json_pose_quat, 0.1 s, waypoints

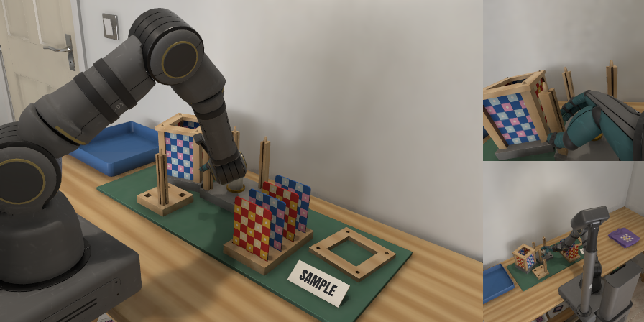R 540 97 101, 5 84 -54, 100 -5 2, 33, tips 13 17 105, 18 62 105, 4 62 105. Base. Camera -167 -582 559, 71 58 -41, 64 -77 3
{"arm": {"position": [0.540, 0.097, 0.101], "rotation": [0.326, -0.632, -0.608, -0.352], "gripper": 0.033, "thumb": [0.013, 0.017, 0.105], "index": [0.018, 0.062, 0.105], "middle": [0.004, 0.062, 0.105]}, "base": [0.000, 0.000, 0.000]}

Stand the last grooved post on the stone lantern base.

{"arm": {"position": [0.539, 0.079, 0.115], "rotation": [0.330, -0.630, -0.609, -0.351], "gripper": 0.034, "thumb": [0.013, 0.016, 0.105], "index": [0.018, 0.063, 0.105]}, "base": [0.001, 0.001, 0.000]}
